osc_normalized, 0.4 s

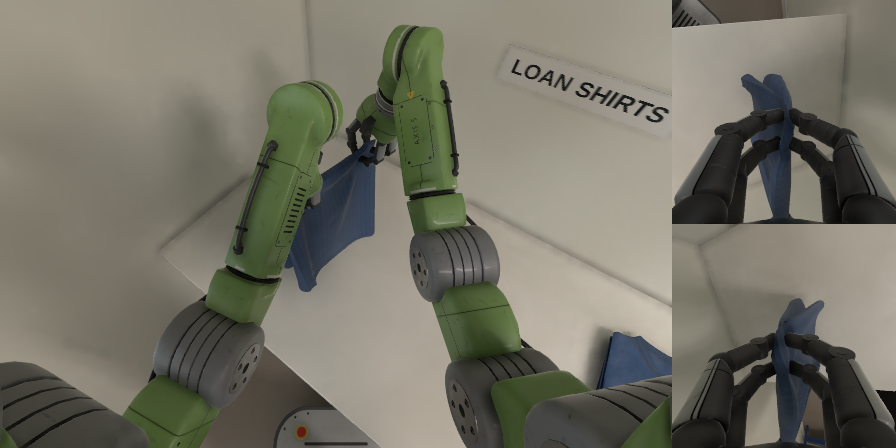R 639 -64 374, 22 20 -95, -71 -64 -30, 3, tips 18 -11 145, 18 7 143, -18 9 144, -18 -11 145. L 500 88 373, 22 20 -95, 71 64 30, 1, tips 19 10 145, 18 -7 144, -18 -8 144, -18 10 145. Base. Head 0 56. Camera 106 0 872, 56 0 -83, 0 -100 0

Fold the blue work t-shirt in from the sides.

[0.046, -0.163, 0.162, 0.065, -0.096, -0.215, 1.00, 0.000, 0.000, 0.000, 0.000, 0.000, 0.000, 0.000, 0.000, 0.000, 0.000, 0.000, 0.000, 0.190, -0.061, 0.158, 0.074, -0.094, -0.215, 1.00, 0.000, 0.000, 0.000, 0.000, 0.000, 0.000, 0.000, 0.000, 0.000, 0.000, 0.000, 0.000, 0.000, 0.000, 0.000, 0.000, 0.000]
